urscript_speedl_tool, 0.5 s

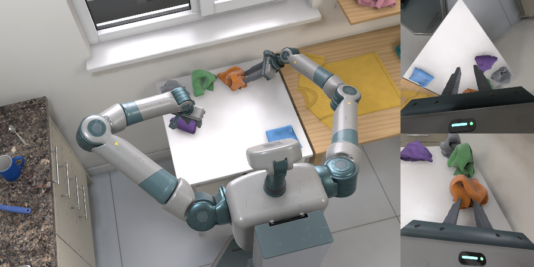R 87 1715 1364, -73 67 12, 17 1 99, 38. L -151 1535 995, 10 97 24, -93 0 38, 40. Base. Camera 2536, -7 85 52, 100 8 0

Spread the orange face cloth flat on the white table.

speedl(in_tool([-0.002, -0.004, 0.023, 0.00, 0.00, 0.00]), a=5) # right
rq_move(179) # right
speedl(in_tool([0.000, 0.000, 0.000, 0.00, 0.00, 0.00]), a=5) # left
rq_move(176) # left
set_base([0.000, 0.000, 0.000])
